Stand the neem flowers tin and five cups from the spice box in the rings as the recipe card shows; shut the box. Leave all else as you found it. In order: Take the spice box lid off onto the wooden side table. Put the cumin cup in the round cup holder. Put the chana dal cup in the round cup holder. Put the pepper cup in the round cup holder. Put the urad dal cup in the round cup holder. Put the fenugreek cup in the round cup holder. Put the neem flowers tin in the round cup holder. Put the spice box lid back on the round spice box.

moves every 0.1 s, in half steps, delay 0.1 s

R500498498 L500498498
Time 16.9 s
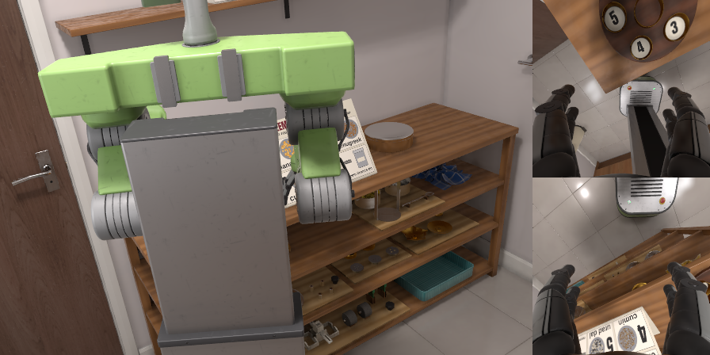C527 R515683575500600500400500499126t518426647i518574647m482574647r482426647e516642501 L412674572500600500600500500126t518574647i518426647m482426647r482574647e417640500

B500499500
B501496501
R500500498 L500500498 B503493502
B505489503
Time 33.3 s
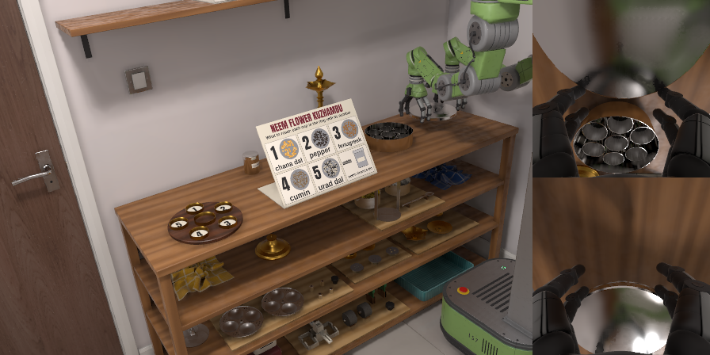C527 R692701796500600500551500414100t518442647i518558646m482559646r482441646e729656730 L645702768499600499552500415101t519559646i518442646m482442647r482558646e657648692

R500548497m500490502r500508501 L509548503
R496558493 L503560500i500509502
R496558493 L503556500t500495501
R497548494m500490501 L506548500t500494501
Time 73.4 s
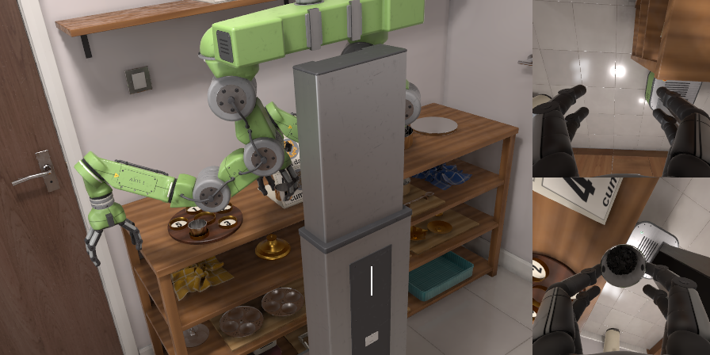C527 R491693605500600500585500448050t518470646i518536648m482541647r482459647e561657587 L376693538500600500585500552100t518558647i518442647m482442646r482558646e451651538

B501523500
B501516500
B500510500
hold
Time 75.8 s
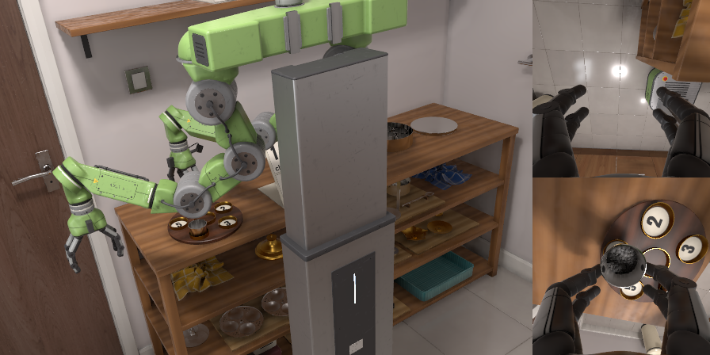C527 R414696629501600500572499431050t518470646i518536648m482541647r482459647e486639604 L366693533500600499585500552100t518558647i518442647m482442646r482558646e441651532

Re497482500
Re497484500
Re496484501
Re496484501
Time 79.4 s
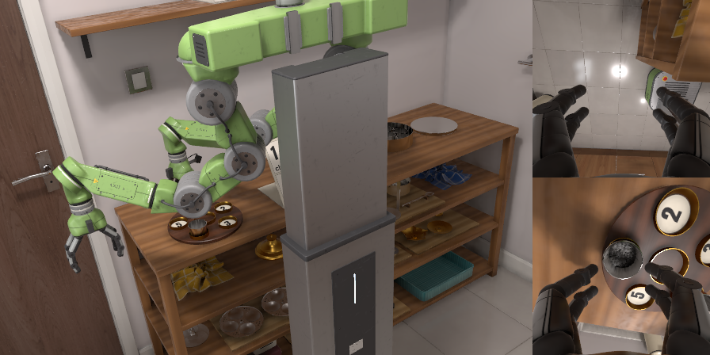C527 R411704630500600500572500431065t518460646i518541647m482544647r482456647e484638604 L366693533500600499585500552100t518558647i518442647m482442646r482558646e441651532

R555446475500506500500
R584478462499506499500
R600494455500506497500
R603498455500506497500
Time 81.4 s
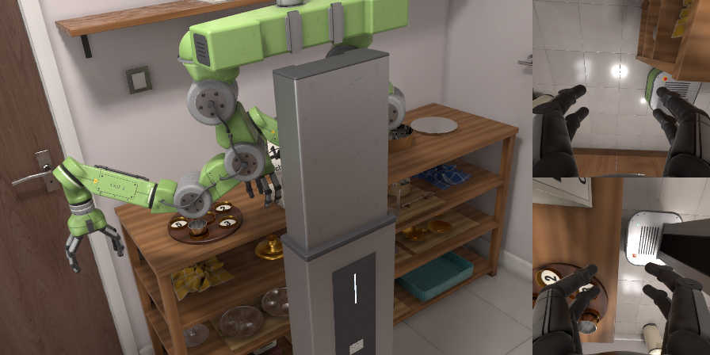C527 R480693599500600500558500419066t518459646i518542647m482541647r482459647e550657582 L366693533500600499585500552100t518558647i518442647m482442646r482558646e440651532

B500498500
B500493500
B500485500
B499477500
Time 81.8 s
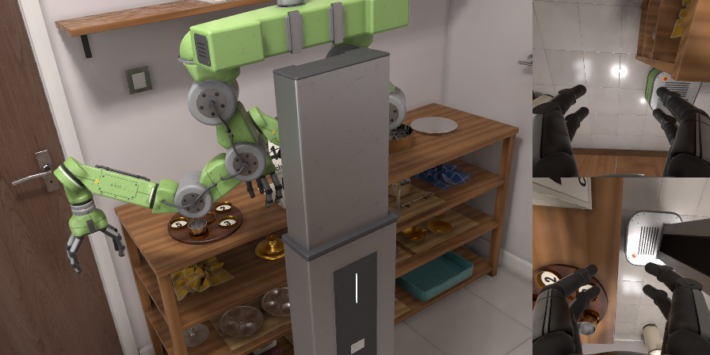C527 R481693600501600500558500419066t518459646i518542647m482541647r482459647e551657582 L367693533500600500585500552100t518558647i518442647m482442646r482558646e442651533

R509498503499500501500 B499470500
R509498503 B499463500
B499456501
B499450501
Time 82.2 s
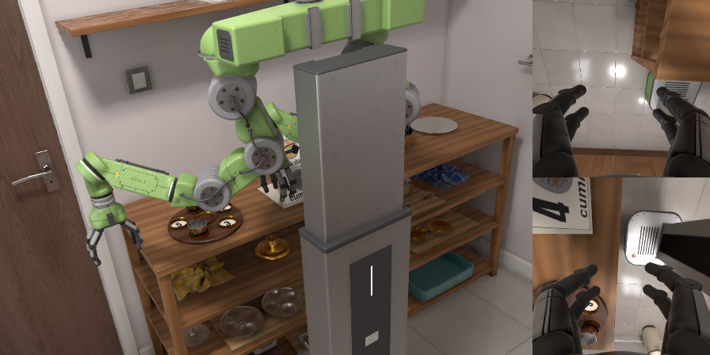C527 R494693607500600500558500419066t518459646i518542647m482541647r482459647e563657588 L380693540500600499585500552100t518558647i518442647m482442646r482558646e453651539

B499444500
B499440500
B499436500
B499433501
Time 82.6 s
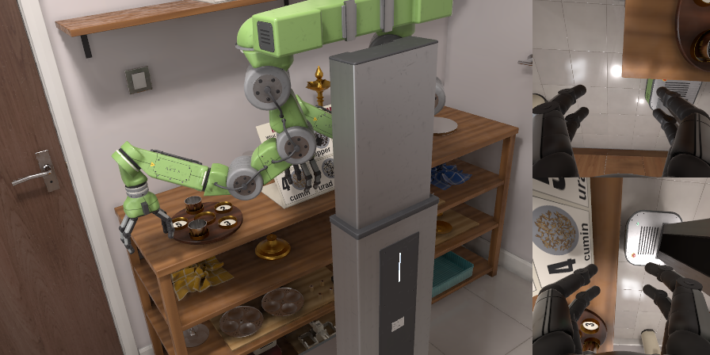C527 R515693619500600500558500419066t518459646i518542647m482541647r482459647e583657600 L401693552500600500585500552100t518558647i518442647m482442646r482558646e473651551

B498430501
B498430500
B498429500
B499430500
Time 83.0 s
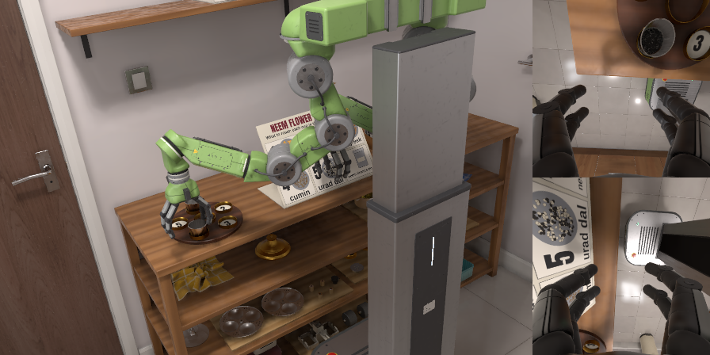C527 R542693634500600500558500419066t518459646i518542647m482541647r482459647e608657615 L428693567500600499585500552100t518558647i518442647m482442646r482558646e499651565

B499431501
B499433501
B498436500
R501500499 B499440500
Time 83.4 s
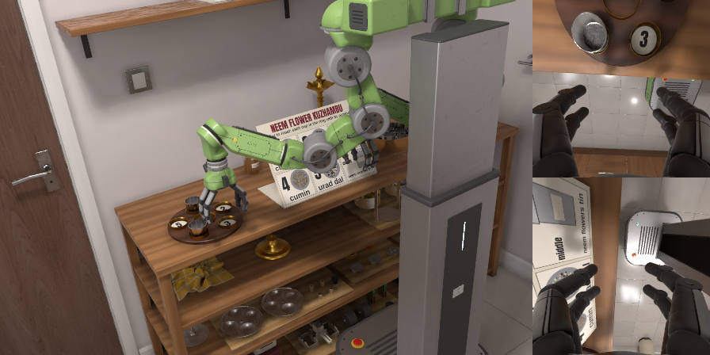C527 R567693649500600500558500419066t518459646i518542647m482541647r482459647e634657630 L453693582500600499585501553100t518558647i518442647m482442646r482558646e525651580

B499446500
B499451500
B499457500
B499463501
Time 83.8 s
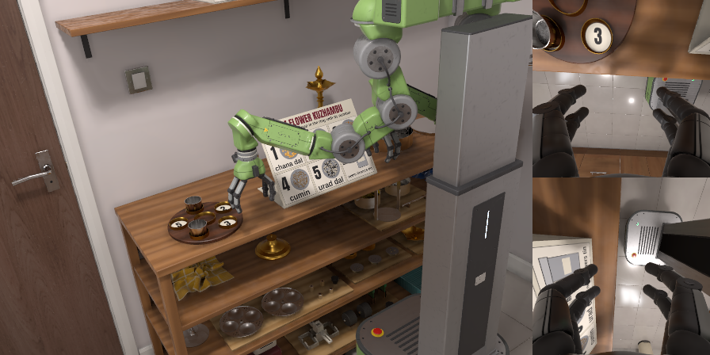C527 R588693660500600500558500419066t518459646i518542647m482541647r482459647e655657642 L474693593500600499585501553100t518558647i518442647m482442646r482558646e546651592

B499470501
B499477500
B500485500
hold
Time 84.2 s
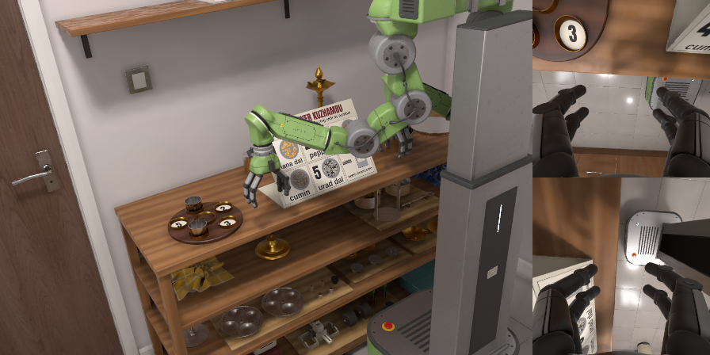C527 R598693666500600500559500419066t518459646i518542647m482541647r482459647e667657648 L484693599500600499585501553100t518558647i518442647m482442646r482558646e557651598

hold
hold
hold
hold
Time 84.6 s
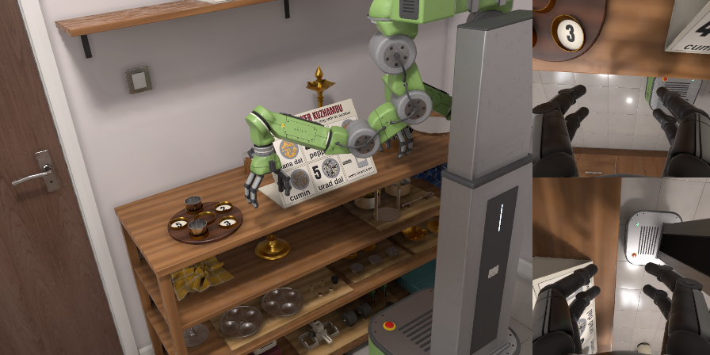C527 R598693666500600500559500419066t518459646i518542647m482541647r482459647e668657649 L484693599500600499585500553100t518558647i518442647m482442646r482558646e559651599

hold
R513500518500508500500
R519500535500518500500e507494496
R524498552500526500500
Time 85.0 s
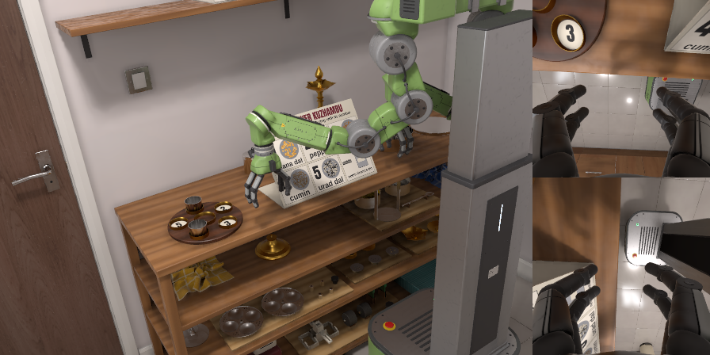C527 R599693669500600500555499417066t518459646i518542647m482541647r482459647e668657649 L484693599500600499585501553100t518558647i518442647m482442646r482558646e559651599

R530498566500532500500
R534500576501534501500
R537500579503534500500
R539500580501536499500
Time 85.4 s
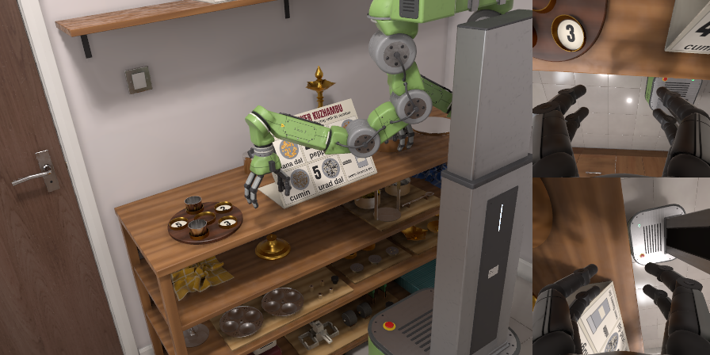C527 R605693683500600499534499406066t518459646i518542647m482541647r482459647e669656648 L484693599500600500585500553100t518558647i518442647m482442646r482558646e559650599

R537498582501536499500
R537498582503536500500
R537498582503536500500
R537498582503534500500
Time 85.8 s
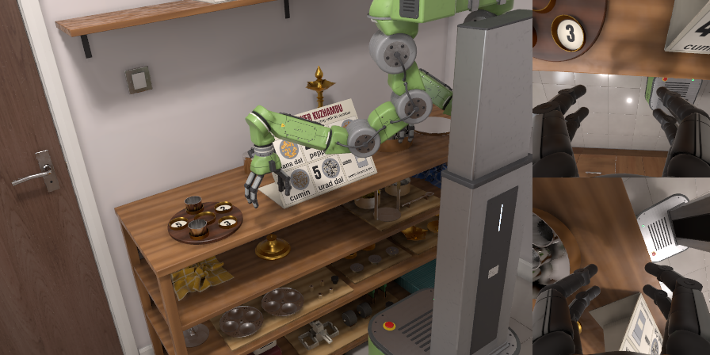C527 R613693701500600499508499400066t518459646i518542647m482541647r482459647e665656649 L484693599500600500585500553100t518558647i518442647m482442646r482558646e559650599

R537498582501534499500
R539500580501536499500
R539504580503536500500
R537512579503534500500
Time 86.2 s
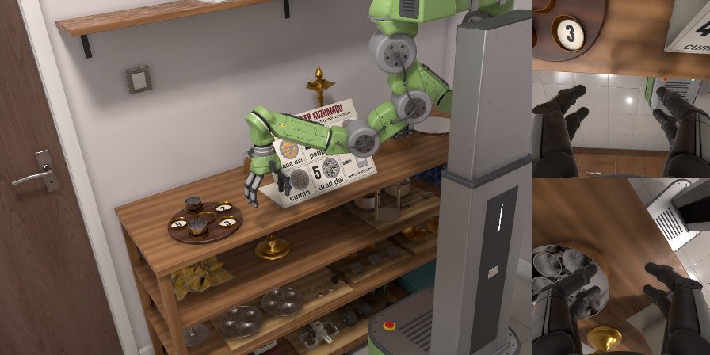C527 R621693718500600499482499402066t518459646i518542647m482541647r482459647e660656656 L484693599500600500585500553100t518558647i518442647m482442646r482558646e559650599

R534520576501534499500
R530526566501536499500
R524528555503534500500
R519524538503528500500
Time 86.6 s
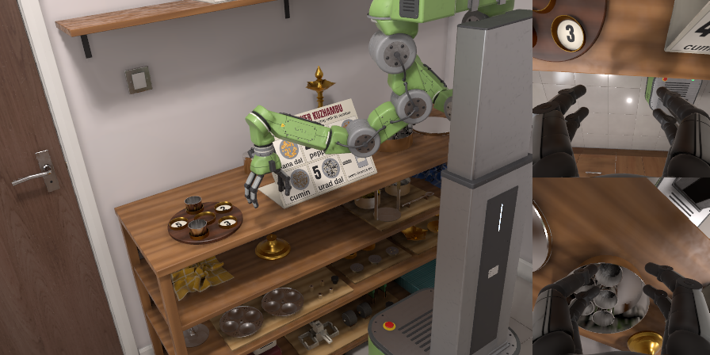C527 R628698734500600499457499410066t518459646i518542647m482541647r482459647e657659666 L484693599500600499585500553100t518558647i518442647m482442646r482558646e559650599

R513516524503522500500
R507508513503512500500
hold
hold
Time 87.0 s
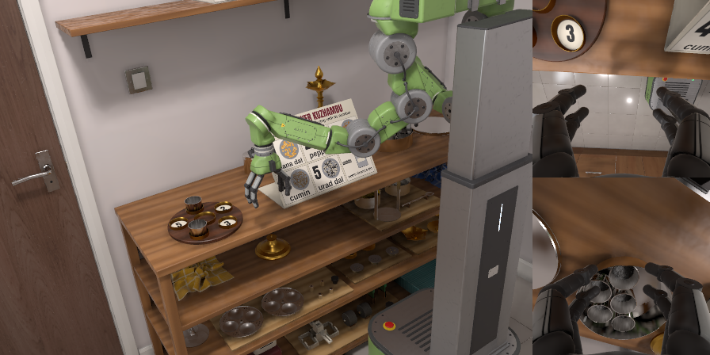C527 R630702739500600500445500416066t518459646i518542647m482541647r482459647e657661670 L484693599500600499585500553100t518558647i518442647m482442646r482558646e559651599

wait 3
R500500497
hold
hold
R501498499
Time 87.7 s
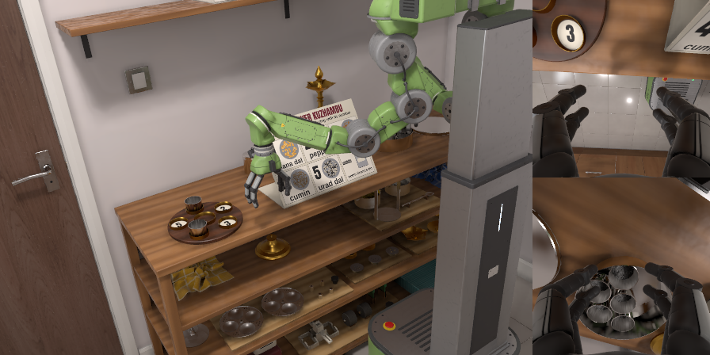C527 R630702739500600501445500416066t518459646i518542647m482541647r482459647e657661670 L484693599500600499585500553100t518558647i518442647m482442646r482558646e559651599

hold
R501502499
R501512496500502500500
R501522493500504500500
R503532494499506499500
R501536496
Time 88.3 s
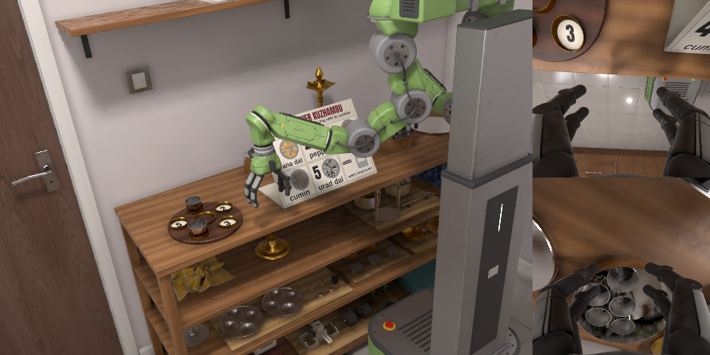C527 R630704738500600500444500417066t518459646i518542647m482541647r482459647e657662669 L484693599500600499585500553100t518558647i518442647m482442646r482558646e559651599

R500534497500502500500
R501528499
R501518499
R503512497
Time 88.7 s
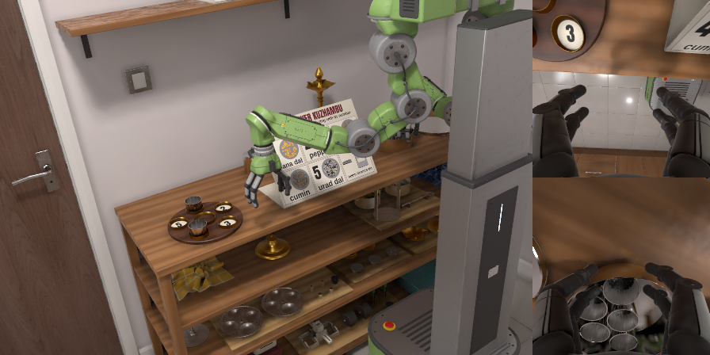C527 R630712738501600499442500418066t518459646i518542647m482541647r482459647e658664668 L484693599500600499585500553100t518558647i518442647m482442646r482558646e559651599

hold
hold
hold
Rm500488500r500512500
hold
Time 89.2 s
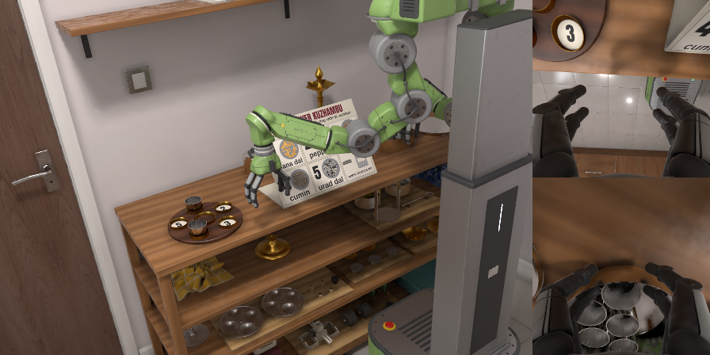C527 R630713737500600500442500418066t518459646i518542647m482541647r482459647e658665667 L484693599500600499585500553100t518558647i518442647m482442646r482558646e559651599

hold
Rm500492499r500508499
Rm500487498r500513498
Rm500485497r500514498
Rr500515497
Rm500485497
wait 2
R501478501
